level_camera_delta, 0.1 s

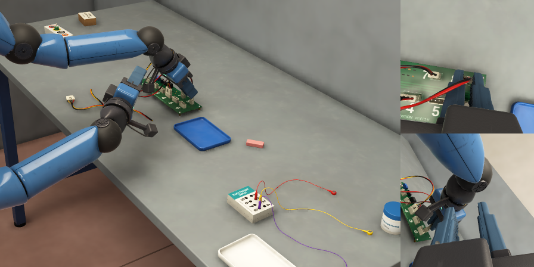R -124 675 1392, 24 -18 95, 32 -91 -25, 28. L 5 808 1592, 49 80 35, 58 0 -81, 12. Camera 859, 2 51 86, 100 -4 0

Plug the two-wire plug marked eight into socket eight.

R500500500 L500506499500500500488
